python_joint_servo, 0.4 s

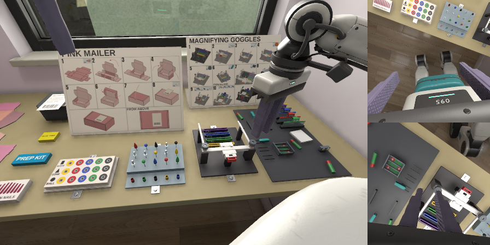R joints 44 95 -24 125 -75 105 38, 299 -406 108, 0 0 -100, 7 100 0, 27. L joints 156 11 -104 75 -27 107 -114, 304 27 386, 0 0 -100, 0 -100 0, 128. Torso joints 218. Base. Head -33 40. Camera 141 -47 412, 64 -42 -64, -55 -84 0
right.servo_j([0.775, 1.659, -0.413, 2.175, -1.301, 1.832, 0.658])
right.gripper.move(0.027)
left.servo_j([2.720, 0.188, -1.814, 1.304, -0.478, 1.875, -1.991])
left.gripper.move(0.128)
torso.move(0.218)
base.move(0.000, 0.000, 0.000)
head.move(-0.580, 0.699)

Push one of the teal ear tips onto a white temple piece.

right.servo_j([0.737, 1.727, -0.426, 2.107, -1.307, 1.784, 1.175])
right.gripper.move(0.022)
head.move(-0.579, 0.698)
